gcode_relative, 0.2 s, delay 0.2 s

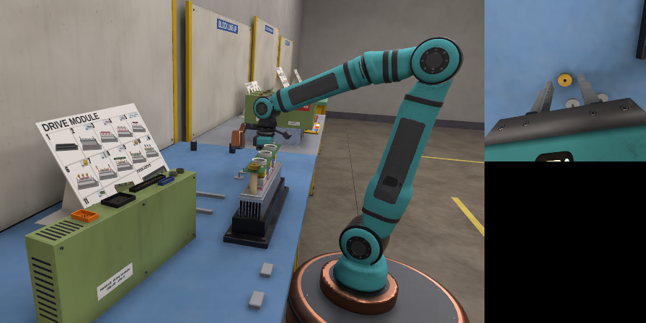R 432 -157 36, 0 0 -100, 9 100 0, 47. Camera 297 1130 433, 16 -95 -28, -98 -18 4

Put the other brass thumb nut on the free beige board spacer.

G91 G1 X0.0 Y-0.1 Z-0.8
